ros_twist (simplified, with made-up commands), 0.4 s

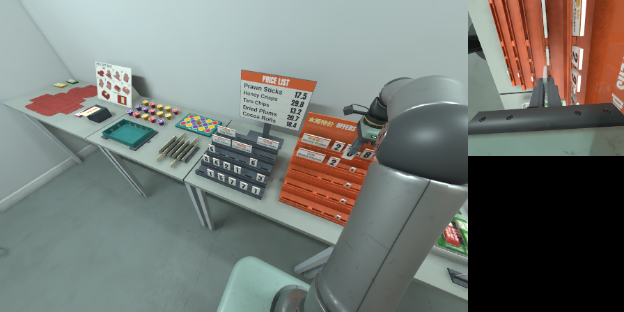R 581 -53 263, 0 0 -100, 100 0 0, 5. Base. Camera 5 183 684, 62 29 -73, 42 -91 0

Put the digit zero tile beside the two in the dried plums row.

twist: {linear: {x: 0.014, y: -0.037, z: -0.111}, angular: {x: 0.00, y: 0.00, z: 0.00}}
gripper: {position: 0.000}
cmd_vel: {linear: {x: 0.000, y: 0.000}, angular: {z: 0.000}}
